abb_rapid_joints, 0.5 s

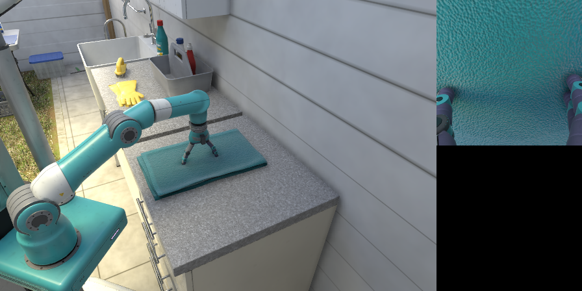R joints -59 58 41 -30 97 -14, 334 455 897, 0 0 -100, 72 69 0, 106, tips 0 -64 122, 10 63 123, -10 63 123. Torso joints 490. Camera 671 -350 1578, -25 77 -58, 95 31 0
MoveAbsJ [-58.9,57.8,41.0,-29.6,97.4,-14.3], vmax, fine, tool0;
g_MoveTo 105.9;
Set_thumb [0.0,-63.5,122.3];
Set_index [9.7,62.6,123.2];
Set_middle [-9.7,62.6,123.2];
Set_torso [490.3];

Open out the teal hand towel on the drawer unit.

MoveAbsJ [-58.9,58.2,41.1,-29.4,96.9,-14.2], vmax, fine, tool0;
Set_thumb [0.0,-63.4,122.3];
Set_index [9.7,62.3,123.3];
Set_middle [-9.7,62.3,123.3];
